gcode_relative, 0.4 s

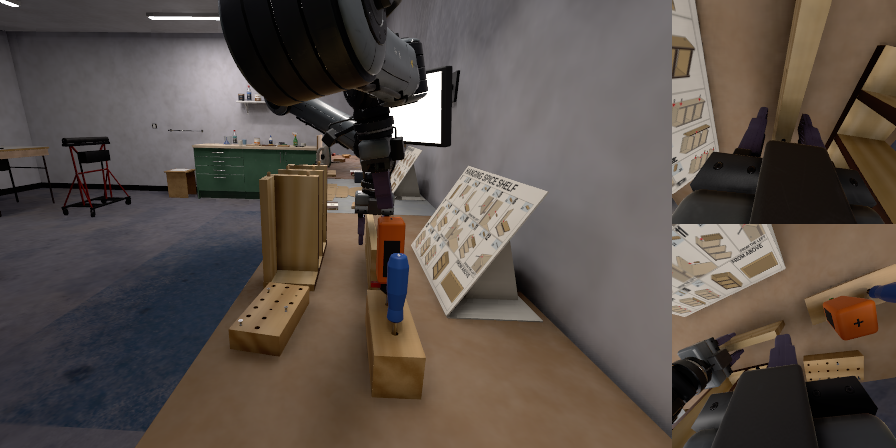R 223 -16 1094, 22 7 -97, -35 -93 -14, 0. L 250 172 952, -1 0 -100, -98 19 1, 45. Base. Camera 47 -607 1227, 13 95 -28, 99 -13 2

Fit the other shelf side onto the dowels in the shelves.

T1 G91 G1 X0.0 Y0.0 Z0.0 A0.0 B0.0 C0.0 S0.3
T2 G91 G1 X0.2 Y1.2 Z-33.6
